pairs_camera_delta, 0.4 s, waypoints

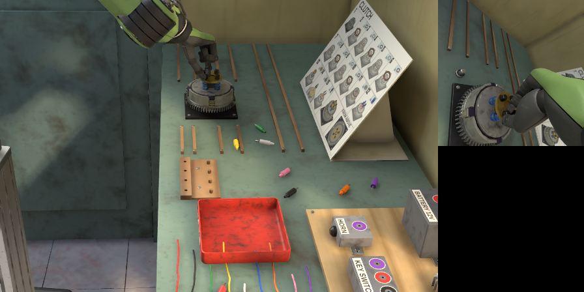R -35 -191 1646, 27 89 36, 58 -45 68, 0, tips 16 36 124, 16 56 125, 7 45 63, -10 43 56. Base. Camera 814, 3 -85 -53

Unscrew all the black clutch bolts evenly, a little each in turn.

position x=-2 y=+0 z=+0 rotation rx=-2.0 ry=-32.1 rz=-31.7 grip=-1 thumb thumb_x=+1 thumb_y=+10 thumb_z=-3 index index_x=+1 index_y=-8 index_z=-3 middle middle_x=+0 middle_y=+0 middle_z=+0 ring ring_x=+0 ring_y=+0 ring_z=+0 | base forward=+0 left=+0 turn_left=+0.0
